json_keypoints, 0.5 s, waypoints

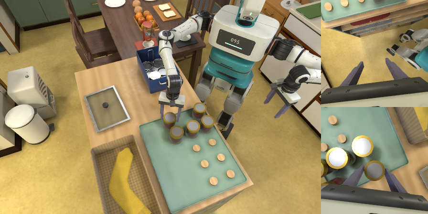R 619 -111 90, 15 6 -99, 37 -93 0, 78. L 322 330 179, 0 0 -100, -64 -77 0, 84. Base. Camera 1158 180 1068, -48 -32 -82, -55 83 0
{"right": {"points": [601.0, -117.9, 208.8, 600.9, -65.8, 90.1, 637.2, -156.8, 90.5]}, "left": {"points": [322.3, 330.0, 298.5, 288.7, 289.5, 178.7, 354.8, 369.8, 178.3]}, "base": [0.0, 0.0, 0.000]}

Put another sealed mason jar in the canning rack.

{"right": {"points": [601.0, -118.0, 240.3, 603.7, -72.2, 121.7, 634.8, -150.4, 122.1]}, "left": {"points": [322.4, 329.8, 298.5, 288.9, 289.4, 178.8, 355.0, 369.6, 178.3]}}
